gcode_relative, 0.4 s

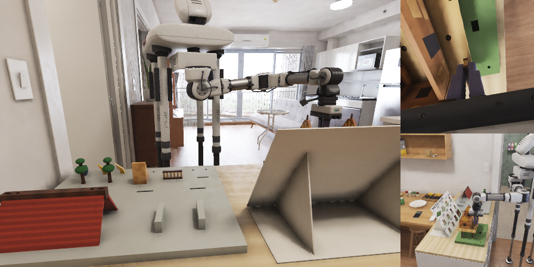R 649 368 152, 0 0 -100, -97 26 0, 7. Base. Camera 1195 -348 344, -91 34 -23, 35 94 -1

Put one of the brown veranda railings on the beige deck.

G91 G1 X1.9 Y-0.8 Z-4.2 A0.0 B0.0 C0.0 S0.0
